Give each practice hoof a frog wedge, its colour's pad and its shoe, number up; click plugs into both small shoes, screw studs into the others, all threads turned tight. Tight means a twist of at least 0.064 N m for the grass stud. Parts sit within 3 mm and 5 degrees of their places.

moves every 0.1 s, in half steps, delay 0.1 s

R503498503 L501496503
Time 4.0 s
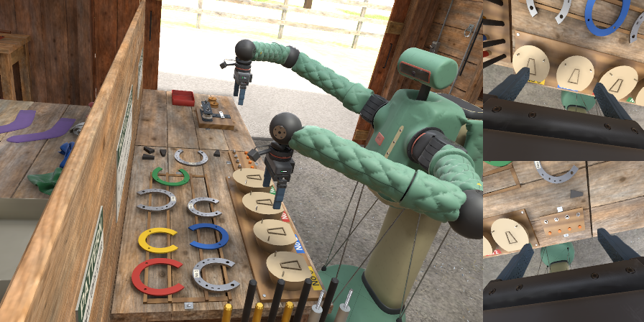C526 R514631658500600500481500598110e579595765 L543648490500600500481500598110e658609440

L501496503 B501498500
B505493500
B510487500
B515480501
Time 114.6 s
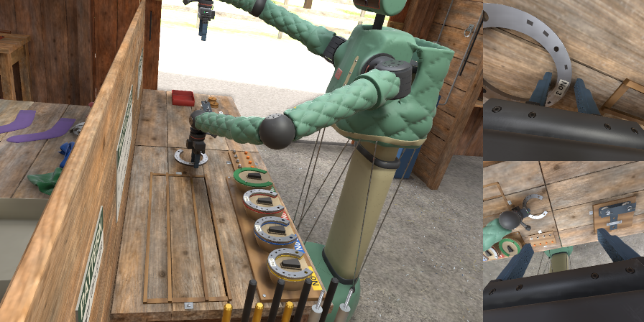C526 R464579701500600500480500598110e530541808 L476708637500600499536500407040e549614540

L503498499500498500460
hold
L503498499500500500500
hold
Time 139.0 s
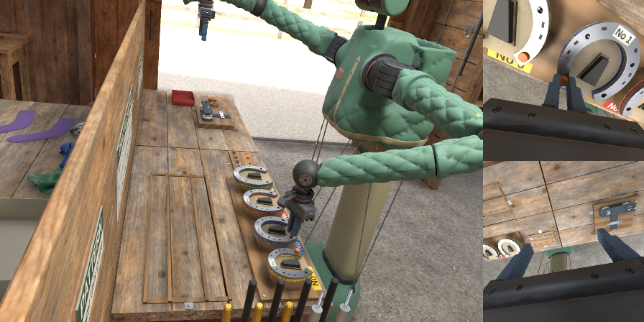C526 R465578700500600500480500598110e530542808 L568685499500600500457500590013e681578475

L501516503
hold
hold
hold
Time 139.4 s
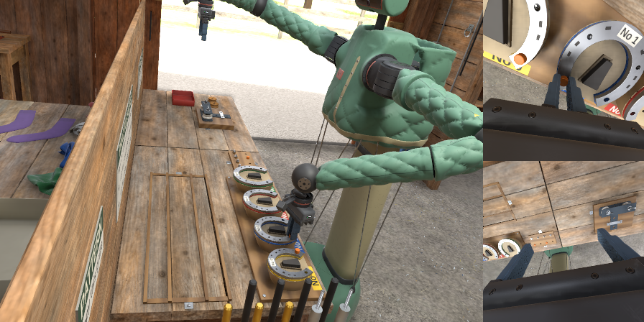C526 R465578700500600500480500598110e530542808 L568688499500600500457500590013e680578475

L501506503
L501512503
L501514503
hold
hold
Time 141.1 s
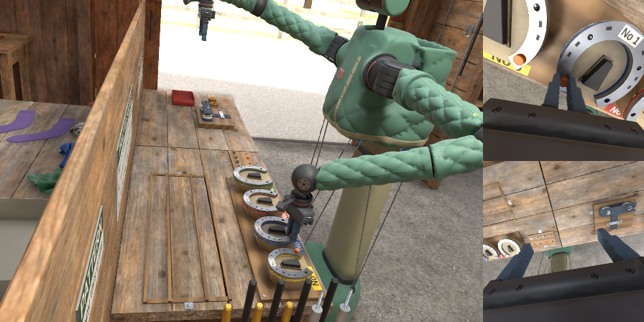C526 R465578700500600500480500598110e529542807 L567688499500600500457500590013e679578475

L501496503
L503494503
L503492503
hold
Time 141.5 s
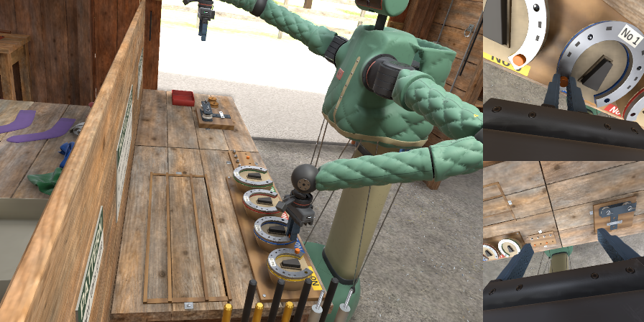C526 R464578700500600500480500598110e529542808 L567688499500600500457500590013e680578475

L501492503
hold
hold
hold
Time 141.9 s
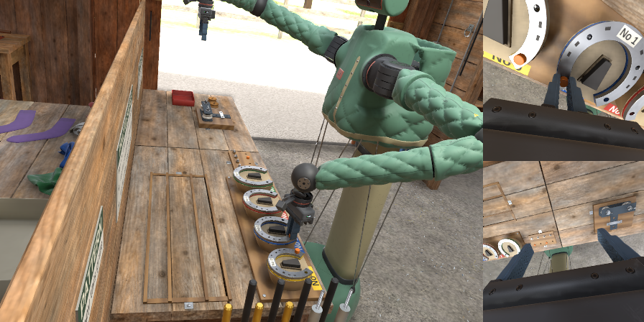C526 R465578700500600500480500598110e530542808 L567687499500600500457500590013e680578475

hold
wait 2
L504498501
hold
hold
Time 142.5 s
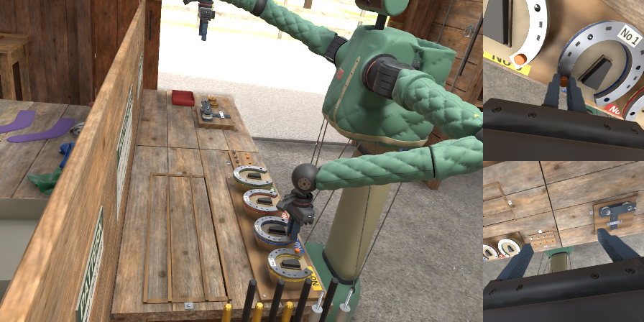C526 R465578700500600500480500598110e530542808 L567687498500600500457500590013e680578475

hold
L502488501
L502480501
L501482503
hold
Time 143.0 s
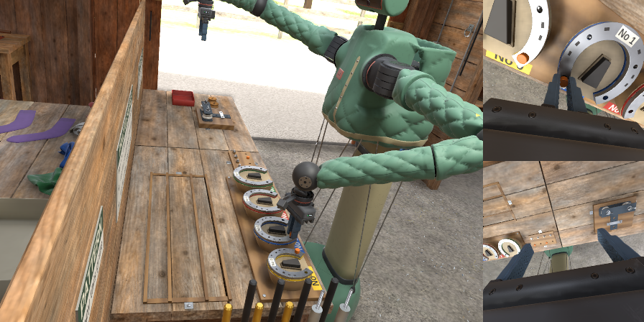C526 R465578700500600500480500598110e530542808 L567685498500600500457500590013e681578475

hold
hold
L501500503
L501504503
L501510503
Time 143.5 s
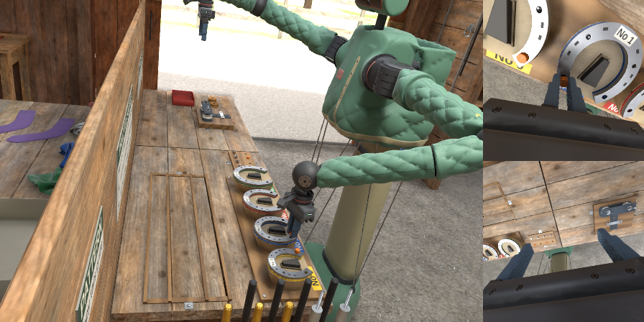C526 R465578700500600500480500598110e530542808 L567686498500600500457500590013e681578475

L503514503
L504510501
hold
hold
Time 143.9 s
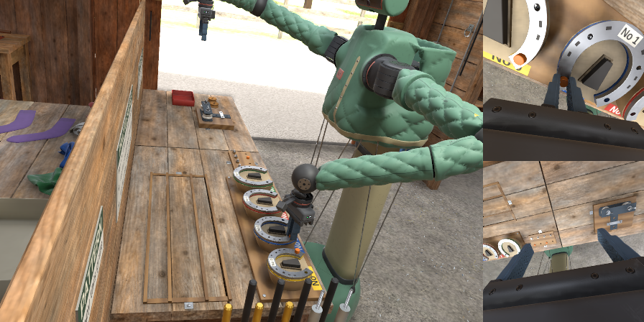C526 R465578700500600500480500598110e530542808 L567688499500600500457500590013e680578475

hold
L501500503500500500510
L501500503500500500508
hold
L502498501
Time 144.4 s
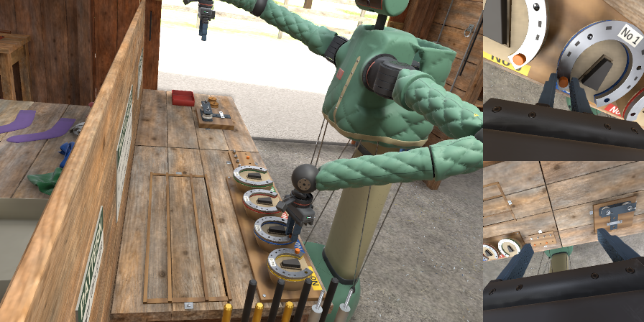C526 R465578700500600500480500598110e529542808 L567688499500600500457500590023e680578475

L502496501
L502480501
L502466501
L501472503
L501488503
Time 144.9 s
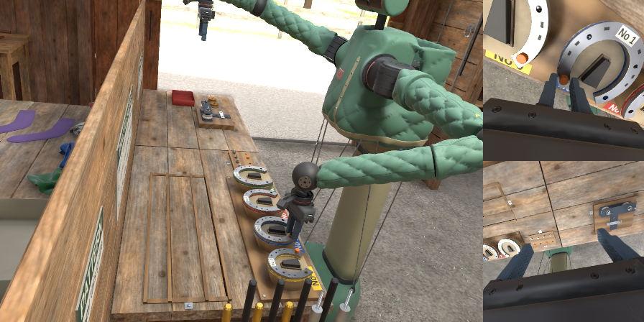C526 R465578700500600500480500598110e529542808 L567685498500600500457500590021e681578475

L501498503
L501500503500500500486
hold
hold
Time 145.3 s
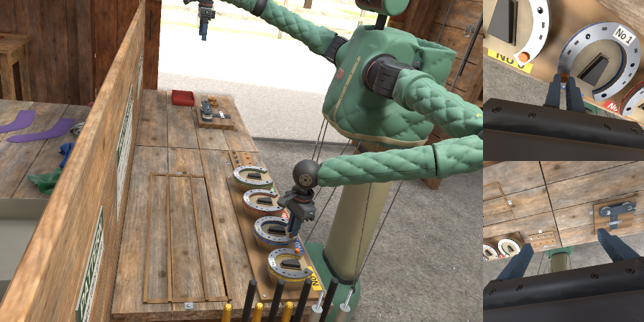C526 R465578700500600500480500598110e530542808 L567684498500600500457500590011e681578475

hold
hold
L503500503
L501504503
L501506503
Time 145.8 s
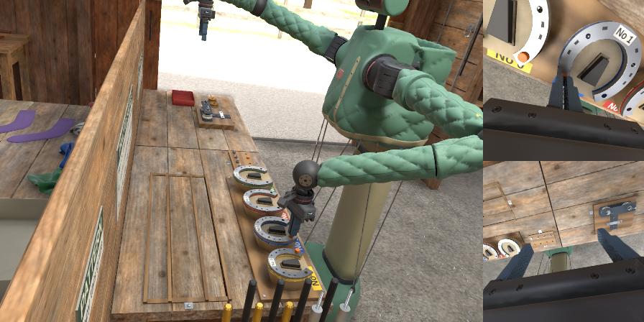C526 R465578700500600500480500598110e530542808 L568685499500600500457500590005e681578475

hold
L502504501
hold
hold
L502510501
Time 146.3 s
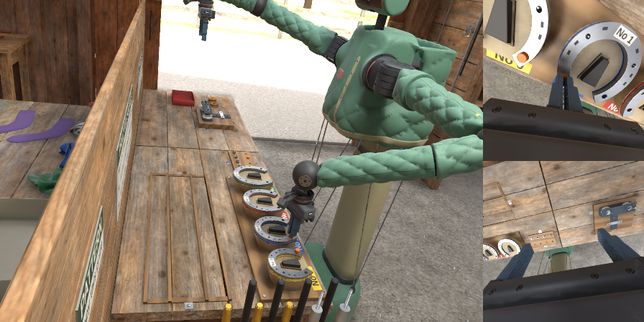C526 R465578700500600500480500598110e529542808 L567685499500600500457500590005e681578475

L502518501
L504524501
L501528503
hold
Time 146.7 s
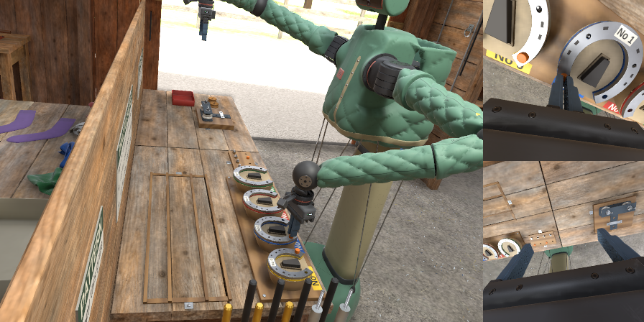C526 R465578700500600500480500598110e529542808 L567685498500600500457500590005e680578475

hold
L502522501
L502514501
L502508501
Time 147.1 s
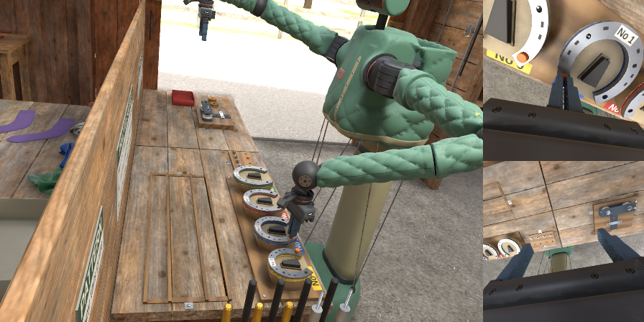C526 R465578700500600500480500598110e529542807 L567685499500600499457501590005e680578475

L502504501
hold
hold
hold
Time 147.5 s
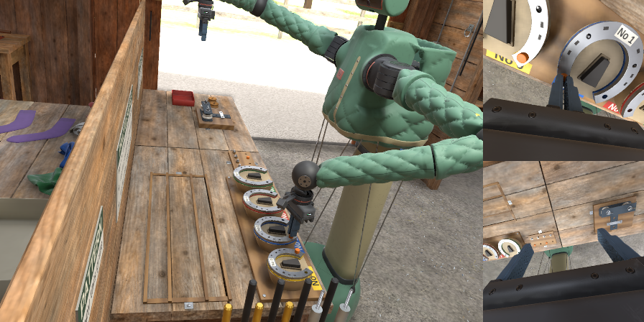C526 R465578700500600500480500598110e529542808 L567685498501600500457500590005e680578475

L501504503
L501502503
L501496503
L501490503500500500522
L503488503
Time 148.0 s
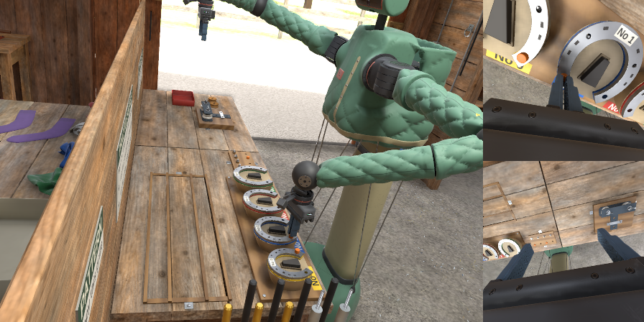C526 R465578700500600500480500598110e529542808 L567685498500600500457500590005e681578475

hold
hold
hold
hold
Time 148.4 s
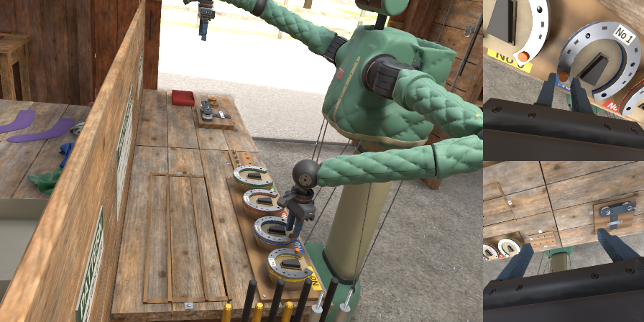C526 R465578700500600500480500598110e530542808 L567684499500600500457500590027e681578475

L500500500
L500508500
L501514503
L503514503
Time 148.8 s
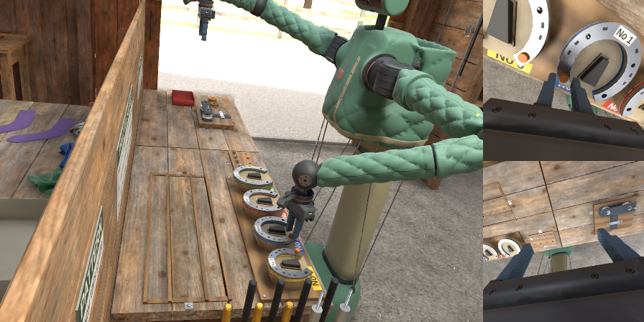C526 R465578700500600500480500598110e529542808 L567685498500600500457500590027e681578475

L503510503
hold
L502498501
L502496501499500502474
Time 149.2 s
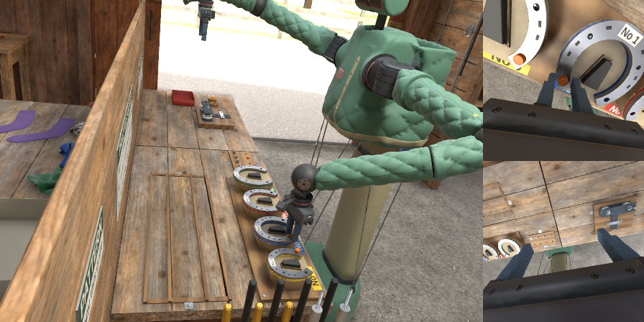C526 R465578700500600500480500598110e530542808 L567688499500600500457500590027e680578475

hold
hold
hold
hold
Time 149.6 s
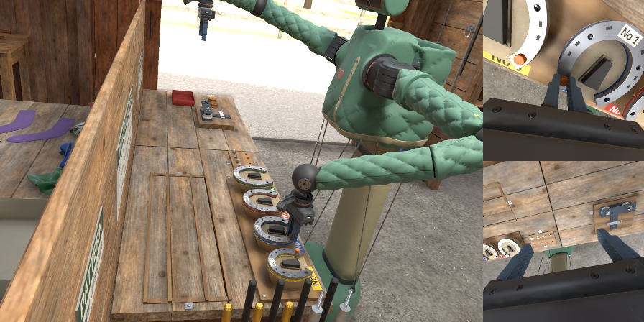C526 R465578700500600500480500598110e530542808 L567688498500600500457500590013e680578475

hold
hold
hold
L501498503
hold
hold
L501496503
L501494503
L501492503
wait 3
